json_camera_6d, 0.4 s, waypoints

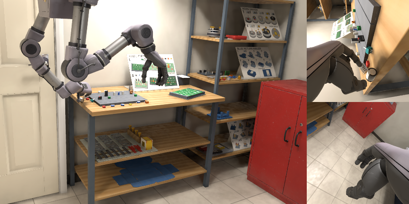R -8 -93 1360, -21 97 12, 84 11 54, 60, tips 15 9 125, 24 84 126, 5 84 125, -14 85 122, -36 84 110. L -456 -42 1947, -47 34 82, -78 27 -56, 20, tips 15 -22 124, 23 -71 125, 5 -44 74, -11 -40 66, -27 -37 59. Base. Camera 564, 6 -96 -27
{"right": {"position": [-0.008, -0.093, 1.360], "rotation": [-0.508, -0.211, 0.835, 0.836, 0.115, 0.537], "gripper": 0.060, "thumb": [0.015, 0.009, 0.125], "index": [0.024, 0.084, 0.126], "middle": [0.005, 0.084, 0.125], "ring": [-0.014, 0.085, 0.122], "little": [-0.036, 0.084, 0.110]}, "left": {"position": [-0.456, -0.042, 1.947], "rotation": [0.413, 0.901, -0.136, -0.780, 0.273, -0.563], "gripper": 0.020, "thumb": [0.015, -0.022, 0.124], "index": [0.023, -0.071, 0.125], "middle": [0.005, -0.044, 0.074], "ring": [-0.011, -0.040, 0.066], "little": [-0.027, -0.037, 0.059]}, "base": [0.000, 0.000, 0.000]}

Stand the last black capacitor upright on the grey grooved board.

{"right": {"position": [-0.008, -0.093, 1.361], "rotation": [-0.507, -0.212, 0.835, 0.836, 0.113, 0.537], "gripper": 0.060, "thumb": [0.015, 0.009, 0.125], "index": [0.024, 0.084, 0.126], "middle": [0.005, 0.084, 0.125], "ring": [-0.015, 0.086, 0.122], "little": [-0.036, 0.084, 0.110]}, "left": {"position": [-0.466, -0.022, 1.973], "rotation": [0.406, 0.903, -0.145, -0.786, 0.264, -0.559], "gripper": 0.023, "thumb": [0.015, -0.020, 0.124], "index": [0.023, -0.072, 0.125], "middle": [0.005, -0.044, 0.074], "ring": [-0.011, -0.040, 0.065], "little": [-0.027, -0.037, 0.058]}, "base": [0.000, 0.000, 0.000]}
